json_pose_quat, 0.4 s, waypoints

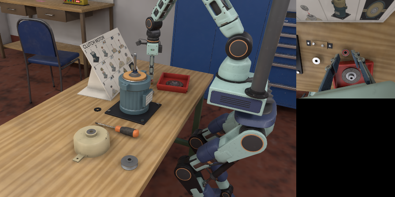R 471 -102 63, 0 1 -100, 37 -93 0, 47. Base. Camera -41 1136 606, 35 -82 -46, -91 -41 4
{"arm": {"position": [0.471, -0.102, 0.063], "rotation": [0.002, -0.982, -0.191, 0.000], "gripper": 0.047}, "base": [0.000, 0.000, 0.000]}

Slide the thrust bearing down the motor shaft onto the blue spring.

{"arm": {"position": [0.472, -0.102, 0.033]}}
